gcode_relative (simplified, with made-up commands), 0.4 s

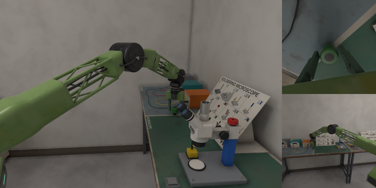R 1106 319 27, 0 0 -100, 50 -87 0, 62. Base. Camera 307 -531 498, 51 81 -29, 84 -54 -2

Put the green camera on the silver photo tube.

G91 G1 X0.0 Y0.0 Z0.0 A0.0 B0.0 C0.0 S29.5
